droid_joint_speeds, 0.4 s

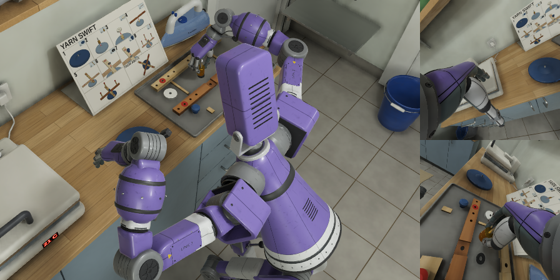R joints 129 76 -90 81 122 -78 -62, 501 -393 102, 0 -1 -100, 41 91 -1, 22, tips 16 28 124, 23 65 125, 5 65 125, -11 43 55. L joints 154 72 -62 120 100 -110 50, 375 279 336, 0 0 -100, -100 0 0, 96, tips 15 12 123, 21 -106 124, 4 -106 125, -13 -107 122. Torso joints 342. Base. Camera -130 843 1465, 25 -55 -80, -86 -50 8

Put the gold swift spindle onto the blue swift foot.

[-0.06, -0.29, 0.13, 0.35, 0.00, 0.07, 0.18, 0.92, 0.000, 0.000, 0.000, 0.000, 0.000, 0.000, 0.000, 0.000, 0.000, 0.000, 0.000, 0.000, 0.00, 0.00, 0.00, 0.00, 0.00, 0.00, 0.00, 0.00, 0.000, 0.000, 0.000, 0.000, 0.000, 0.000, 0.000, 0.000, 0.000, 0.000, 0.000, 0.000, 0.001, 0.000, 0.000, 0.000]
